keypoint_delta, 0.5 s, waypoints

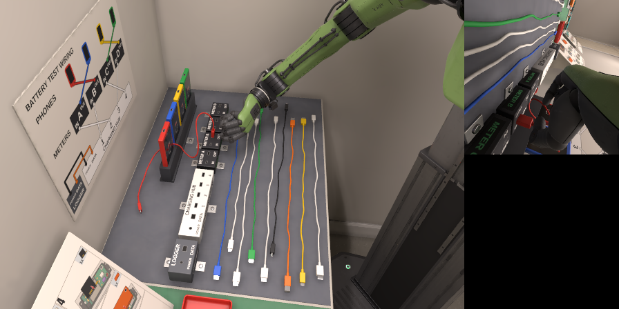R -40 761 814, -92 38 -3, 5 2 -100, 12, tips 18 28 107, 17 67 108, 6 43 74, -10 40 66. Base. Camera 824, 0 73 69, 100 0 0

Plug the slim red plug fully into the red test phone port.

R521484486502509475506507484t500503499i500497499m500501499r500500500 B500500500
